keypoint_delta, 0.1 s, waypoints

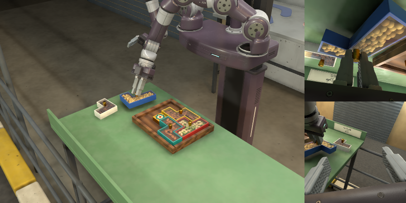R -98 661 1498, -54 7 -84, -78 -41 47, 94. L -98 750 1228, -35 82 -45, 79 0 -61, 14. Base. Camera 818, -2 55 84, 100 3 0

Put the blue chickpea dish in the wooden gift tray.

R501500499499500501499499501 L508483487481499512504499497 B501501500
